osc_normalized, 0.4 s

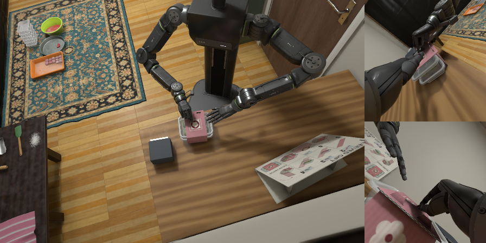R 515 -12 910, 65 49 -59, 46 36 81, 0, tips 13 33 104, 14 41 105, 5 38 53, -9 36 47, -18 35 43. L 449 140 908, 9 -8 -99, -48 87 -12, 23, tips 47 -87 62, 22 -121 81, 4 -126 89, -14 -119 86, -33 -103 71. Base. Camera 1008 211 2049, -38 -21 -90, -31 95 -9

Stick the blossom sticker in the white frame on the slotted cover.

[0.000, 0.000, 0.000, 0.000, 0.000, 0.000, 1.00, 0.000, 0.000, 0.000, 0.000, 0.000, 0.000, 0.000, 0.000, 0.000, 0.000, 0.000, 0.000, 0.000, 0.000, 0.000, 0.267, -0.128, -0.022, 0.283, -0.238, 0.029, 0.41, 0.000, 0.000, 0.000, 0.000, 0.000, 0.000, 0.000, 0.000, 0.000, 0.000, 0.000, 0.000, 0.000, 0.000, 0.000, 0.000, 0.000, 0.000]
